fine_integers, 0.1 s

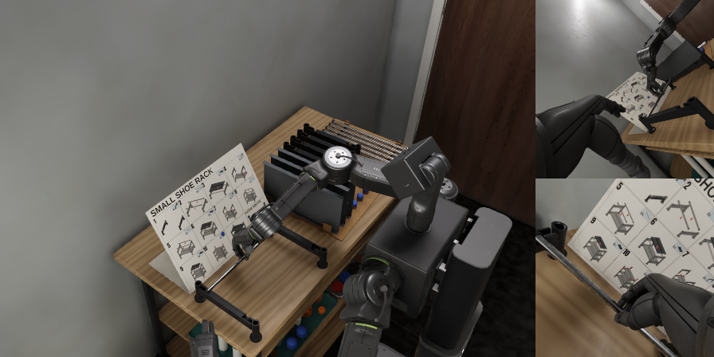R 509 158 68, -11 2 -99, 99 0 -11, 7, tips 12 32 105, 18 52 105, 4 51 105, -8 34 55, -18 33 50. L 360 488 146, 44 -42 -79, -55 57 -61, 81, tips 12 10 103, 20 -89 104, 5 -89 105, -9 -34 55, -18 -33 50. Base. Camera -214 1020 1407, 44 -60 -67, -81 -59 0
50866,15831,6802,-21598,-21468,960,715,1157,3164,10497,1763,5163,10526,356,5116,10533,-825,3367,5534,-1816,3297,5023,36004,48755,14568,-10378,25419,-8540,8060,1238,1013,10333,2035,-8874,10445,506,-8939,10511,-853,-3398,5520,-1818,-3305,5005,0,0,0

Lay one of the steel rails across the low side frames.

50870,15848,6720,-21601,-21464,969,3282,957,1264,10297,1663,6063,10426,356,6116,10333,-825,3370,5521,-1789,3312,5071,36013,48760,14561,-10373,25418,-8533,8060,1216,1082,10302,2117,-8934,10443,526,-9003,10513,-860,-3405,5517,-1797,-3306,4991,-3,-10,-1
